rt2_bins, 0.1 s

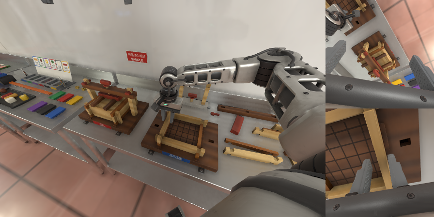R 431 -208 100, 0 0 -100, 72 69 0, 28. L 403 -38 504, 0 0 -100, 0 100 0, 110. Base. Head -25 42. Camera 116 -35 488, 67 -32 -67, -42 -91 0

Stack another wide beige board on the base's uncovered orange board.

0 120 114 130 128 128 117 189 128 128 128 128 128 128 0 128 128 128 128 128
